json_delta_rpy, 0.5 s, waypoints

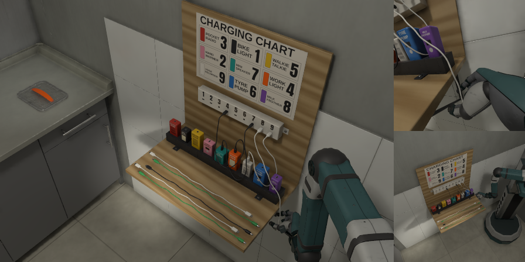R -35 -500 789, 37 -72 -59, -87 -48 4, 20, tips 15 23 124, 15 72 125, 6 44 74. Base. Camera 510 200 1989, -24 -70 -67, -94 33 0

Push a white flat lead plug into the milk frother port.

{"arm": {"position": {"x": -0.1, "y": 0.1, "z": 0.0}, "rotation": {"roll": 0.0, "pitch": 0.0, "yaw": 0.1}, "grip": 0.14, "thumb": {"thumb_x": 0.0, "thumb_y": 4.0, "thumb_z": 0.0}, "index": {"index_x": 0.1, "index_y": -5.2, "index_z": 0.0}, "middle": {"middle_x": -0.1, "middle_y": 0.0, "middle_z": 0.1}}}
